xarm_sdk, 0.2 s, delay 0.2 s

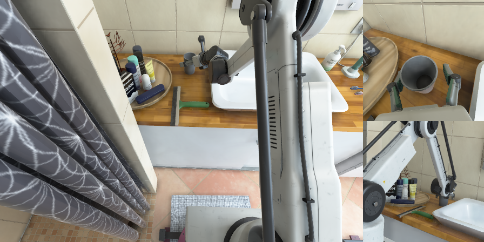R 900 185 58, 67 48 -57, 59 -81 0, 97. Camera 53 202 663, 58 2 -81, 3 -100 0
arm.set_servo_cartesian([899.9, 185.3, 58.4, 179.8, -55.0, 36.0])
arm.set_gripper_position(657)

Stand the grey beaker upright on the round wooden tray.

arm.set_servo_cartesian([900.3, 185.7, 58.3, 179.9, -55.0, 35.8])
arm.set_gripper_position(387)
